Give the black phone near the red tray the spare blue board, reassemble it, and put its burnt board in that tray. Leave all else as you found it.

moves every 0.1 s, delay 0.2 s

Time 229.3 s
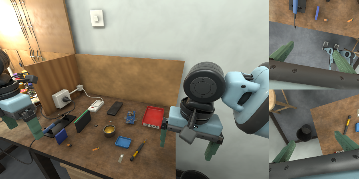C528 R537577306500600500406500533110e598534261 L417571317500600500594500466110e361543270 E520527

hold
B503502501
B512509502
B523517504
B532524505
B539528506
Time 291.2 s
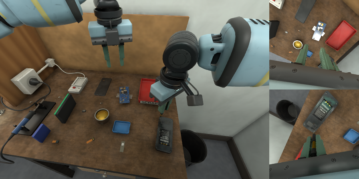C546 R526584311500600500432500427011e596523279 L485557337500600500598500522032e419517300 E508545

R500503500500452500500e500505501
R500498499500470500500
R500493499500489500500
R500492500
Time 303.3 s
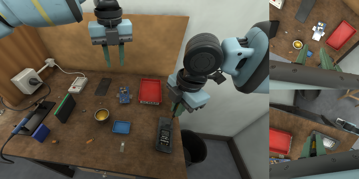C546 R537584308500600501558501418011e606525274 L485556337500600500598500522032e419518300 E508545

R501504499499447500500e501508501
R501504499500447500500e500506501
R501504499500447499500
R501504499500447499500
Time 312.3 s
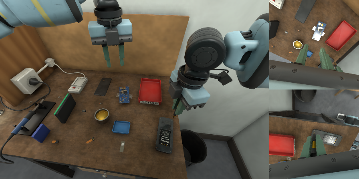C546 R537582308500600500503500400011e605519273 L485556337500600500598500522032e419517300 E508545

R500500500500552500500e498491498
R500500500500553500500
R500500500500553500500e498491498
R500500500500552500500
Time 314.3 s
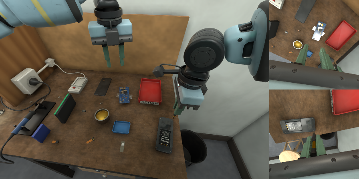C546 R537582308500600500512500599011e598501269 L485557337500600500598500522032e419518300 E508545

R500509499500479500500
R501503500500460500500
R501504499500452500500
R501504499500450500500e503510503
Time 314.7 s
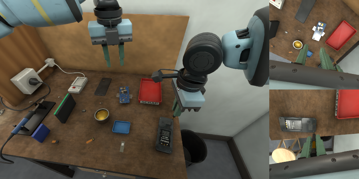C546 R537584308500600500481499598011e600507271 L485556337500600500598500522032e419517300 E508545

R501504499500449499500e503508502
R501504500500449499500e503510503
R501504500499449499500e503511503
R501504499499449500500e502511503
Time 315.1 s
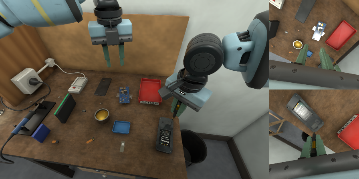C546 R537584308500600501419499558011e602512272 L485557337500600500598500522032e419518300 E508545

R501504499500449500500e503510502
R501504499500449499500e502508502
R501504499500449499500e501510503
R501504499499449499500e503510502
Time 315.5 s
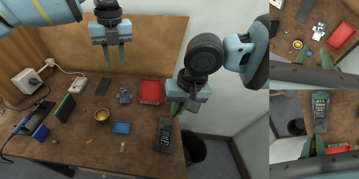C546 R537584308499600501401500486011e604515272 L485556337500600500598500522032e419517300 E508545

R501504499499450500500e502509502
R501504499500450500500e502507501
R501504499500449499500
R501503499500453499500
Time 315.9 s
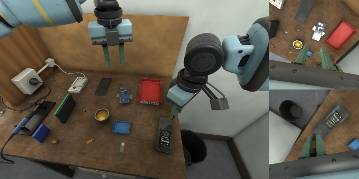C546 R537584308499600501438500421011e605518273 L485557337500600500598500522032e419518300 E508545

R501497500499470500500
R501492500
R500492500500498500500
hold
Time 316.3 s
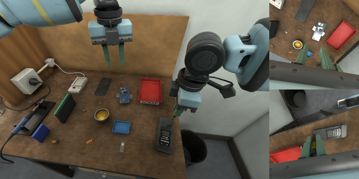C546 R537583308500600500479500402011e605520273 L485556337500600500598500522032e419517300 E508545

hold
hold
R497500489500508500500e500494498
R493500478500516500500
R491500471500519500500
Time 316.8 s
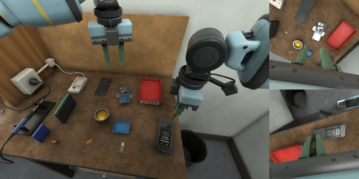C546 R537582307500600500478500403011e605519272 L485556337500600500598500522032e419517300 E508545

R490501467499519500500
R490500465499519500500e499490497
R490499465500519500500e498488497
R491500469500519500500e495491499
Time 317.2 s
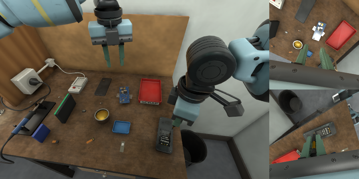C546 R533582294500600500451500413011e605515271 L485557337500600500598500522032e419518300 E508545

R493500476499522500500e495493500
R496501486499534500500e496491499
R498500496499546500500e496490498
R499500500499552500500e497489497
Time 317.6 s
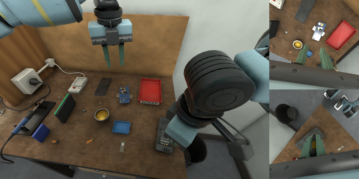C546 R530582282500600500424500434011e604511271 L485557337500600500598500522032e419517300 E508545

R500500500500554500500
R500499500500554500500
R501500500500553500500e496487495
R500500501500553500500
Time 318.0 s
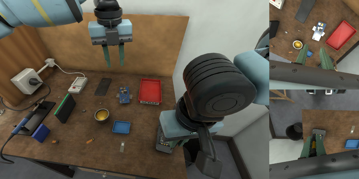C546 R529582281500600500400500508011e602507269 L485557337500600500598500522032e419517300 E508545

R500500500500553500500
R500500500500554500500e494486495
R500500500500550500500
R500499500500531500500
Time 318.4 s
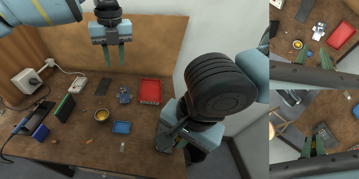C546 R529582281500600500437500578011e600500267 L485556337500600500598500522032e419517300 E508545

hold
hold
R500500500500500500500
hold
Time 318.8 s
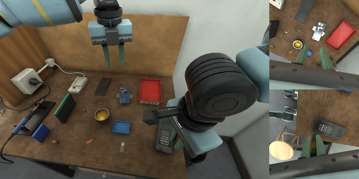C546 R529582281500600500471500596011e599499266 L485556337500600500598500522032e419517300 E508545

R500501500
R500507500e499508505
R499512499500496500500e502516509
R500508499500478500500e508525510
R502503499500458500500e511528508
R502503500500449500500
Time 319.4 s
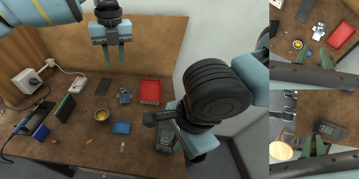C546 R529585281500600500464500593011e601505269 L485557337500600500598500522032e419518300 E508545

R502503500500447500500
R501503500500447500500e502511503
R501503499500447500500
R501503499500447500500
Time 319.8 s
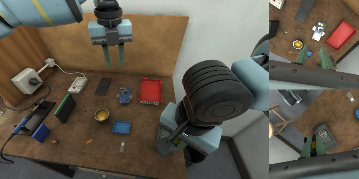C546 R530585281499600500410499543011e604512271 L485557337500600500598500522032e419518300 E508545

R501503499500447500500e503509502
R501503500500447500500
R501503500500447500500
R501503500500447500500e500508502
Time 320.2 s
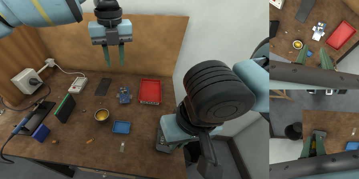C546 R530585281499600500406500465011e605516272 L485557337500600500598500522032e419518300 E508545

R501503500500447500500
R501503500500447500500
R501503500500447500500e501509502
R501503500500447500500
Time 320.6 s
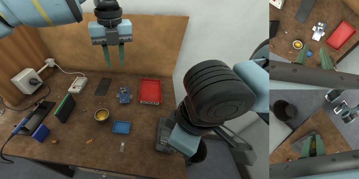C546 R530585281500600500460500408011e606520273 L485556337500600500598500522032e419517300 E508545

R501503500500447500500e501506501
R501503501500447500500
R500503501500447500500
R500503500500446500500e500508502
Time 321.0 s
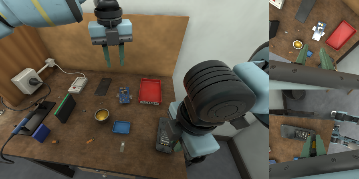C546 R530585281500600500538500407011e606523273 L485557337500600500598500522032e419518300 E508545

R500503500500446500500
R500503500500447500500
R500503500500447500500e502506501
R500503500500447501500
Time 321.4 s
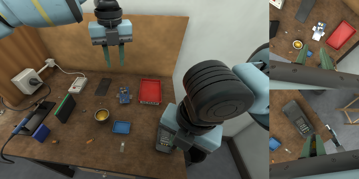C546 R530585282500600500593500463011e606526274 L485557337500600500598500522032e419518300 E508545

R500503500500447500500
R500503500500446500500e498508502
R499503500499446500500
R499503499499447500500e498505502
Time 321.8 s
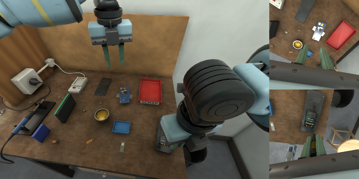C546 R530585282500600501591500541011e607528274 L485556337500600500598500522032e419518300 E508545

R500503499500451500500
R500503499500469500500
hold
R500503500499498500500
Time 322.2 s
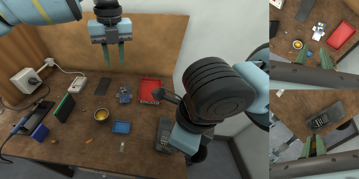C546 R530584281500600501540499592011e606529274 L485556337500600500598500522032e419517300 E508545

hold
hold
R501497499
R501492499500503500500
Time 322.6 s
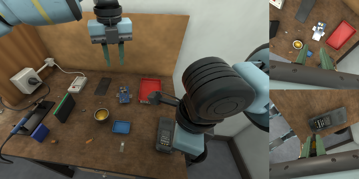C546 R530584281500600500536500593011e606530275 L485556337500600500598500522032e419517300 E508545

R500493500500522500500e501491498
R500497500500543500500e500490498
R500500501500552500500
R500500500500553500500
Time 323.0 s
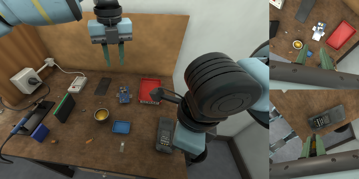C546 R530582281500600500557500582011e606527274 L485556337500600500598500522032e419517300 E508545

R500499500500553499500e499491499
R500500500499553499500
R500500500499553500500e500492498
R500500500500553500500
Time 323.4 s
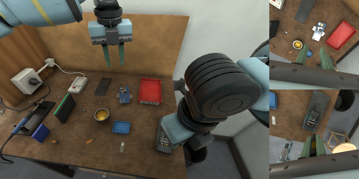C546 R530582281500600500599500515011e606525274 L485556337500600500598500522032e419517300 E508545

R500500500500553500500e499491498
R500500500500553500500
R500500500500553499500e497491499
R500500500499554499500
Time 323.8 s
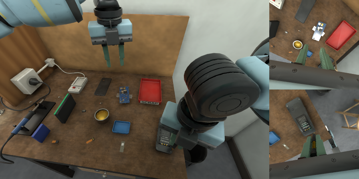C546 R530583282500600500579500439011e606521273 L485557337500600500598500522032e419518300 E508545

R500499500499554500500e499489497
R500500500500553500500
R500500500500553500500
R500500500500553500500e499490497
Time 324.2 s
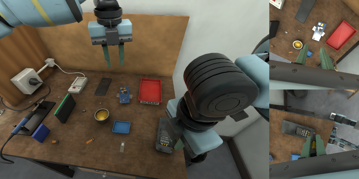C546 R530582281500600500509500400011e605517272 L485556337500600500598500522032e419517300 E508545

R500500500500553500500
R500500500499553500500
R500500500499554500500e498489497
R500500500500554500500
